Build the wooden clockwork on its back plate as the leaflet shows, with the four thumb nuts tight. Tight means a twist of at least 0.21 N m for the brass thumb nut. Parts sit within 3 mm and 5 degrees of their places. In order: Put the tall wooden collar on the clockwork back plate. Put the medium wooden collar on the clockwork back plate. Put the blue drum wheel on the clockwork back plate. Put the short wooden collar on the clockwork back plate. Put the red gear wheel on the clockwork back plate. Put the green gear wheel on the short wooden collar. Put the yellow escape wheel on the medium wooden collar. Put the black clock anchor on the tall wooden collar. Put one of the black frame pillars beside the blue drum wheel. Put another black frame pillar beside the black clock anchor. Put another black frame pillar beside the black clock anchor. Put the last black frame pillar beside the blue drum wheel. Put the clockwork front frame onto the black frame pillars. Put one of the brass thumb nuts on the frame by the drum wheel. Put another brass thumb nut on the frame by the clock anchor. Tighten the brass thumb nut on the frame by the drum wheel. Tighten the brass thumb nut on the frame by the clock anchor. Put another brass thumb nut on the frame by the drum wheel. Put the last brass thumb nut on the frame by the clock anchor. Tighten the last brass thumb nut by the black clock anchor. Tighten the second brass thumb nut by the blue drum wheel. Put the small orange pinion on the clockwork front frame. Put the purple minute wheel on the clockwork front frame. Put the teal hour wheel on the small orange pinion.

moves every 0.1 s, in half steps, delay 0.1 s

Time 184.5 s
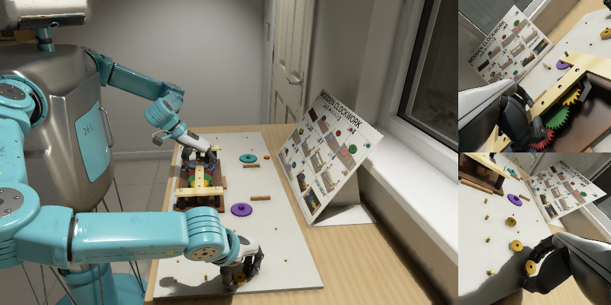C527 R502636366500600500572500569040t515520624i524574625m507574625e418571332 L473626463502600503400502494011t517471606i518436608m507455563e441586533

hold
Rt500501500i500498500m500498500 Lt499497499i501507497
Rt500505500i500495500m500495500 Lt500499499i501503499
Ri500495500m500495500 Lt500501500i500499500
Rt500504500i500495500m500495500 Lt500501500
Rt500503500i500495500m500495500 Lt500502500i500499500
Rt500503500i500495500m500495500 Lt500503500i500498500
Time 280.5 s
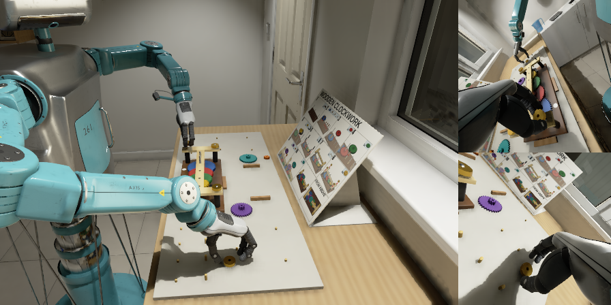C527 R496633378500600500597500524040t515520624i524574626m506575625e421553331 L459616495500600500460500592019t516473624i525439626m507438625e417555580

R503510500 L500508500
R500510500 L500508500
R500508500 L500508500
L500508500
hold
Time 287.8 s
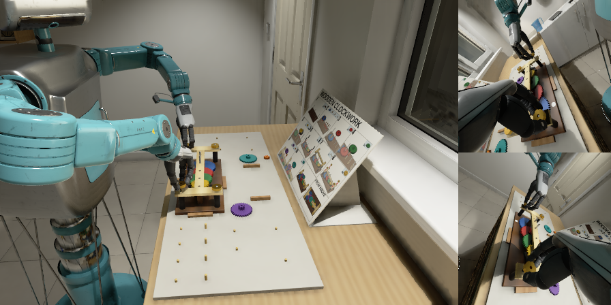C527 R463615428500600500544500590019t514528625i524562626m506562625e433544340 L459618495500600500460500592019t516473624i525439626m506438625e417556580

hold
hold
R500498500
R500496500
R500496500
R499498498
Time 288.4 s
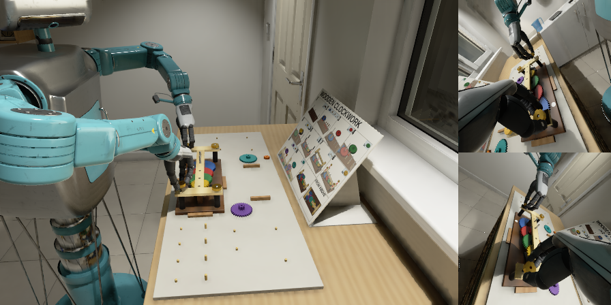C527 R463615428500600500544500590019t514528625i524563626m506562625e433544340 L459618495500600500460500592019t516473624i525439626m506438625e417556580

R499502498
R500504500
R500506500
R500506500
R500508500
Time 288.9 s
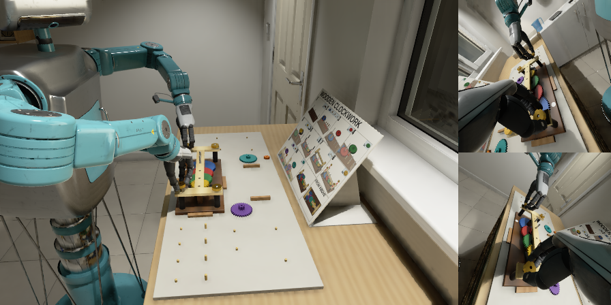C527 R463616428500600500544500590019t514528625i524563626m506562625e433545340 L459618495500600500460500592019t516473624i525439626m506438625e417556580

R500508500
R500508500 Lt500483495
R500510500
R500508500
R500506500
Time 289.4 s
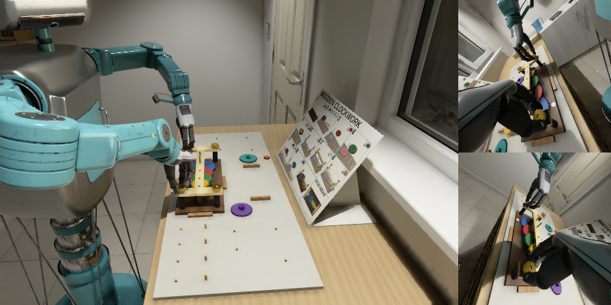C527 R463618428500600500544500590019t514528625i524562626m506562625e433546340 L459618495500600500460500592019t515473624i525439626m506438625e417556580

hold
R500500500
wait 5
R500502500498520501500 L500500500500522500500
R500502500498544501500 L500500500500546500500
R502502499500562500500 L500500500500566500500
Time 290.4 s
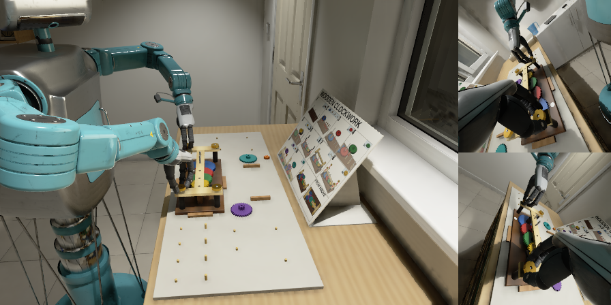C527 R463618428499600500553501585019t514528625i524562626m506562625e433547341 L459618495500600500470500596019t515472624i525439626m506438625e417556580

R502502499500574500500t504516495i499489496 L500500500500580500500
R502502499500584500500e535524539 L503500500500590500500
R500500500500590500500 L503500500500598500500
R500500500499594498500 L502500499500602500500
R500500500499594498500e559526586 L502500499502602499500e565502429
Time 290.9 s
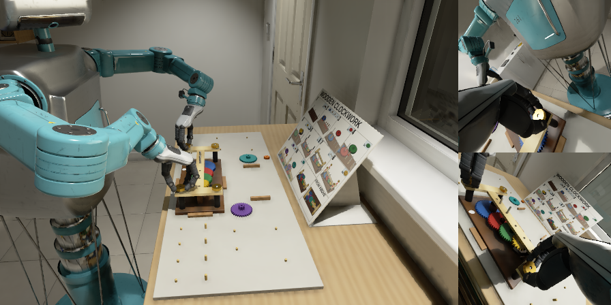C527 R463618428499600500596501527019t514528624i525562626m506562625e440553347 L459618495500600499548501588019t516472624i525439626m506438625e427559571

R500500500500592500500 L502500499502602499500
R500500500500592500500e546510592 L503500498502602499500
R501500502499566498500e533494570 L503500498502602499500e547494425
R501500502497528500500 L503500498502602499500
Rt505517496 L503500498502572499500
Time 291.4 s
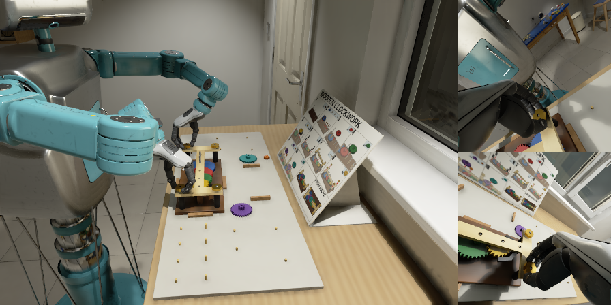C527 R463618428500600500590500457019t513528624i525561626m506562625e453557369 L459618496499600499600501503018t516472624i525438626m506438625e444559548

L503500498502532499500
hold
hold
L500500500500500500500
Rt506518495 Lt498484495
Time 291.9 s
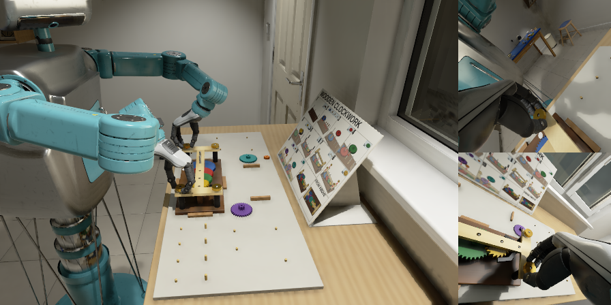C527 R463618428500600500590500456019t514527625i525561626m506562625e453557369 L458618496498600499599501488019t517472624i525438626m506438625e445559546

hold
hold
hold
R501500502500498500500t503509498i499495499m500497499 L500500497500494497500t499492498i499505499m500503499
R501500502502492499500t499500500i500499500m500499500e499482496 L502500496502488496500t501500500i500500501m500501500
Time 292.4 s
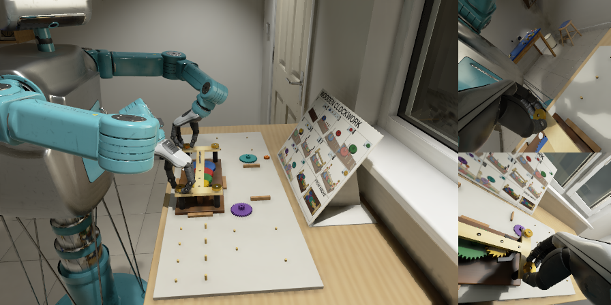C527 R463618428500600500590500457019t514527625i525561626m506562625e453557369 L459618496498600499599502489019t516472624i525438626m506438626e445559546

R500502500502478499500t500499500i500501500m500501500e496468488 L502500499503478498500t500501500i500499500m500499500
R500502500500462500500t500499500i500502500m500502500 L498500501502462499500t500502500i500499499m500498500
R498502501500434503500t500498500i500502500m500503500 L498502501499434498500t500502500i499499499m500498500
R498500501500406500500t500497500i500502500m500503500 L500502503499410498500t500502500i500498500m500497500e462502564
R500498500502394499500t501493500i499509500m500509500 L498500501500398500500t500508500i499490500m500491500
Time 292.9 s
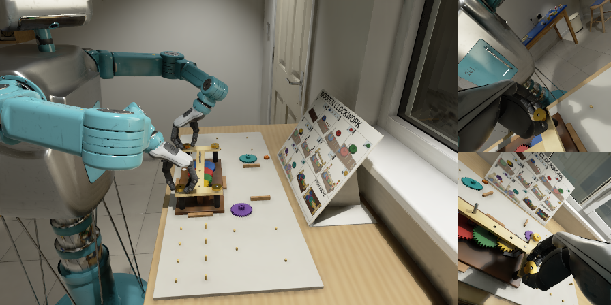C527 R463618428499600500600501495025t514525625i525564626m506565625e450552362 L459618495500600499596500528024t516475624i525435626m506435626e442560552

R499498498500392500500t501496500 L500500500500396500500t499506500i499491500
R499502498500396500500 L501502502500400500500t499503500i499494499e442496571
R500500500501402502500i499502499 L500500503498406501500m500498499
R500498500503416500500 L498498501498420501500t500499500
R502498499503434500500 L500500500498436501500t500499500
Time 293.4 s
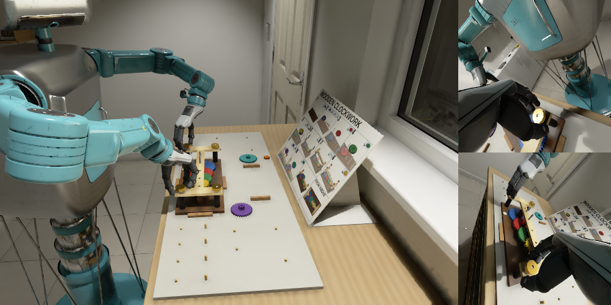C527 R462618428500600499556501583038t515520625i524573625m506573625e435544342 L458618496500600500531500595038t515480624i524427625m506427625e426559573

R502500499501444502500e506454515 L500502500499444498500e479498515
R504500499500446500500 L500500500499448498500e470486524
R506498501499446498500e507510503 L500498503499446498500
R501498502500442500500e507556495 L498500501500444500500
R498502497501438502500e509568499 L499502498500442500500
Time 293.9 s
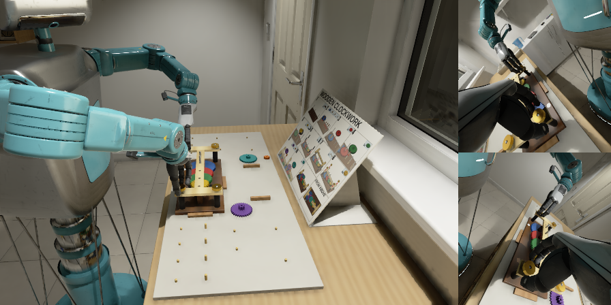C527 R463618428500600499513501599038t515520625i524573625m506573625e436539345 L458618496501600500484500599038t515479624i524427625m506427625e419557578

R500500497500434500500e515556511 L500500500500438500500e480504514
R498502501500426500500 L498502501498430501500i500501500
R500500503500418500500 L500500500498422501500
R500500500500412500500 L502500499500414500500
R500500500500404500500e546508568 L502498499500406500500
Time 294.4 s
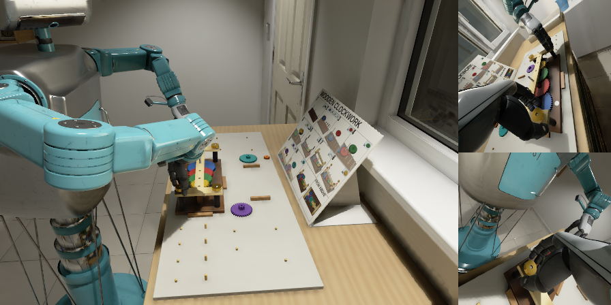C527 R463618428500600500440500580038t515520625i524573625m506573625e444553352 L458618496500600500423499563037t515479624i524428625m506427625e416560580

R500502500500396500500 L503498500499400498500
R501500502499392498500e544500589 L503500500500396497500
R500500500499392498500 L502500499502396499500
R502502499499392498500e529482585 L499500498501396502500e578530407
R502506499499416498500 L499504498501418502500e563506423
